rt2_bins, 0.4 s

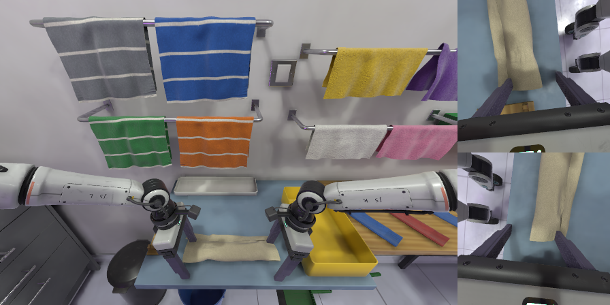R 439 -143 20, -4 21 -98, 100 0 -4, 100. L 444 124 20, -4 -21 -98, -100 1 4, 100. Base. Head 0 32. Camera 160 0 574, 85 0 -53, 0 -100 0

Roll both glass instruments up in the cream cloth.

0 133 128 127 126 126 128 65 131 128 127 128 126 128 67 128 128 128 128 128
